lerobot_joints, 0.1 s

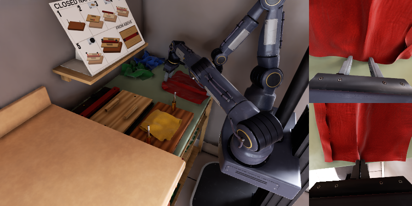R joints -29 16 -25 137 -27 30 33, 305 -192 22, 5 1 -100, -7 -100 -1, 2. L joints -40 92 20 17 -43 75 -139, 582 -251 16, 23 -6 -97, 15 99 -2, 44. Torso joints 438. Base. Camera 161 797 680, 35 -71 -61, -89 -45 1
{"right_j1.pos": -29.3, "right_j2.pos": 16.4, "right_j3.pos": -25.0, "right_j4.pos": 137.0, "right_j5.pos": -26.9, "right_j6.pos": 29.6, "right_j7.pos": 32.7, "right_grip.pos": 2, "left_j1.pos": -39.5, "left_j2.pos": 92.0, "left_j3.pos": 20.3, "left_j4.pos": 17.0, "left_j5.pos": -43.2, "left_j6.pos": 75.3, "left_j7.pos": -139.2, "left_grip.pos": 40, "t1.pos": 437.8, "forward.pos": 0.0, "left.pos": 0.0, "turn_left.pos": 0.0}

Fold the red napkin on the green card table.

{"right_j1.pos": -29.2, "right_j2.pos": 16.5, "right_j3.pos": -25.0, "right_j4.pos": 136.9, "right_j5.pos": -26.9, "right_j6.pos": 29.6, "right_j7.pos": 32.7, "right_grip.pos": 0, "left_j1.pos": -39.4, "left_j2.pos": 92.0, "left_j3.pos": 20.2, "left_j4.pos": 17.4, "left_j5.pos": -43.3, "left_j6.pos": 75.0, "left_j7.pos": -139.0, "left_grip.pos": 40, "t1.pos": 437.7, "forward.pos": 0.0, "left.pos": 0.0, "turn_left.pos": 0.0}
